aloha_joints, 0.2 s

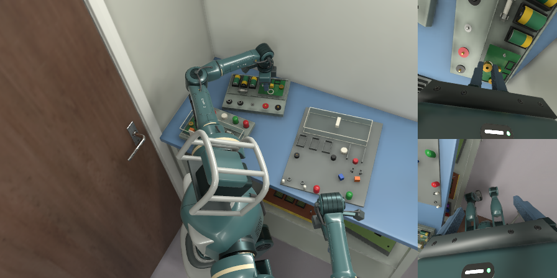R joints 117 38 -87 119 -62 96 -97, 334 -113 1103, 0 0 -100, 0 -100 0, 110. L joints 54 100 -63 84 -83 82 -32, 308 632 938, 1 0 -100, 30 95 0, 19. Torso joints 378. Base. Camera 93 -585 2477, -4 55 -84, 98 -15 -15
[0.946, 1.751, -1.094, 1.474, -1.449, 1.437, -0.561, 0.17, 2.036, 0.670, -1.523, 2.074, -1.086, 1.680, -1.699, 1.00, 0.378, 0.000, 0.000, 0.000]

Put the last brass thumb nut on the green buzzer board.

[0.930, 1.739, -1.099, 1.347, -1.436, 1.429, -0.586, 0.00, 2.036, 0.671, -1.523, 2.075, -1.086, 1.680, -1.699, 1.00, 0.378, 0.000, 0.000, 0.000]
